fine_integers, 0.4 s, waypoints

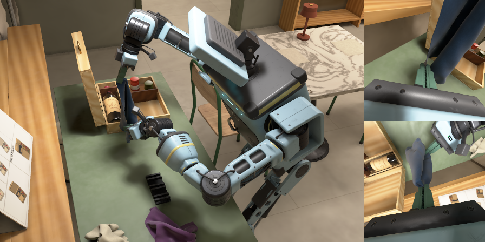R 529 -218 373, 37 -3 -93, 21 98 5, 2. L 528 -170 171, 36 -79 -50, -91 -41 0, 2. Base. Camera 888 1020 1192, -35 -70 -62, -90 43 3
52890,-21769,37338,3047,27489,79,224,52753,-16962,17100,19564,-12677,11332,172,0,0,0

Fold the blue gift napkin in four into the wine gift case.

52851,-21857,37240,2788,27546,10,480,52877,-16474,17311,19580,-12916,11303,27,9,-1,1
